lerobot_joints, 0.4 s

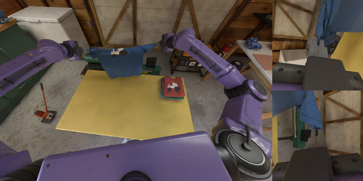R joints 74 58 117 98 -95 -57 -45, 677 -227 328, 76 36 -54, 58 1 81, 3. L joints 107 60 76 98 -88 -38 -45, 676 229 328, 76 -38 -53, -57 -1 -82, 4. Torso joints 780. Base. Head -8 58. Camera 119 -10 681, 53 -7 -85, -14 -99 0
{"right_j1.pos": 74.1, "right_j2.pos": 57.8, "right_j3.pos": 117.3, "right_j4.pos": 98.2, "right_j5.pos": -94.6, "right_j6.pos": -57.1, "right_j7.pos": -45.3, "right_grip.pos": 4, "left_j1.pos": 107.2, "left_j2.pos": 60.5, "left_j3.pos": 75.7, "left_j4.pos": 98.4, "left_j5.pos": -88.3, "left_j6.pos": -38.4, "left_j7.pos": -45.3, "left_grip.pos": 4, "t1.pos": 779.8, "forward.pos": 0.0, "left.pos": 0.0, "turn_left.pos": 0.0, "pan.pos": -7.9, "tilt.pos": 57.9}

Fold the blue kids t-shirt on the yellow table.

{"right_j1.pos": 74.1, "right_j2.pos": 57.8, "right_j3.pos": 117.3, "right_j4.pos": 98.2, "right_j5.pos": -94.7, "right_j6.pos": -57.1, "right_j7.pos": -45.2, "right_grip.pos": 5, "left_j1.pos": 107.2, "left_j2.pos": 60.5, "left_j3.pos": 75.7, "left_j4.pos": 98.5, "left_j5.pos": -88.4, "left_j6.pos": -38.4, "left_j7.pos": -45.2, "left_grip.pos": 6, "t1.pos": 779.8, "forward.pos": 0.0, "left.pos": 0.0, "turn_left.pos": 0.0, "pan.pos": -8.0, "tilt.pos": 57.9}
